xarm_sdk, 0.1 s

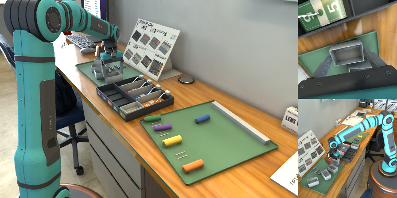R 467 570 52, 0 0 -100, -99 -13 0, 92. Camera 198 -577 561, 34 80 -50, 92 -39 0
arm.set_servo_cartesian([467.5, 570.1, 52.0, -179.9, 0.1, -82.6])
arm.set_gripper_position(711)

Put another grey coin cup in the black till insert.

arm.set_servo_cartesian([467.5, 570.4, 51.6, -180.0, 0.0, -82.6])
arm.set_gripper_position(595)
